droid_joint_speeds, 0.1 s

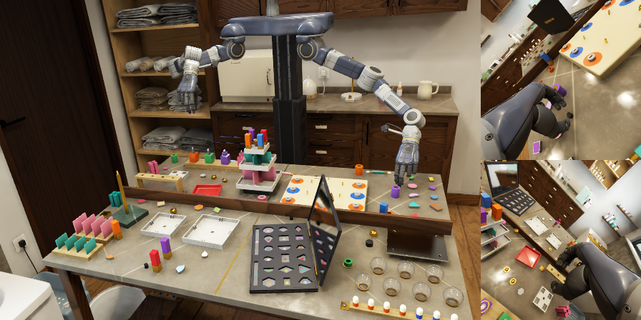R joints 38 81 -73 91 60 -73 30, 584 -116 322, 6 0 -100, 94 34 6, 34, tips 15 22 124, 24 71 125, 7 72 126, -10 40 66, -22 39 60. L joints 87 63 -90 30 118 -50 -77, 377 680 37, 4 0 -100, -100 -1 -4, 26, tips 15 -26 124, 23 -67 126, 6 -68 126, -10 -40 66, -21 -39 59. Torso joints 715. Base. Camera 1787 873 752, -77 -50 -40, -51 86 -9

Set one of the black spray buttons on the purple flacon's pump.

[0.00, 0.00, 0.00, -0.01, 0.00, 0.00, 0.00, 0.64, 0.000, 0.000, 0.000, 0.000, 0.000, 0.000, 0.000, 0.000, 0.000, 0.000, 0.000, 0.000, 0.000, 0.000, 0.000, 0.01, -0.11, 0.04, -0.05, -0.02, 0.04, -0.11, 0.73, 0.000, 0.000, 0.000, 0.000, 0.000, 0.000, 0.000, 0.000, 0.000, 0.000, 0.000, 0.000, 0.000, 0.000, 0.000, 0.000, 0.000, 0.000, 0.00]
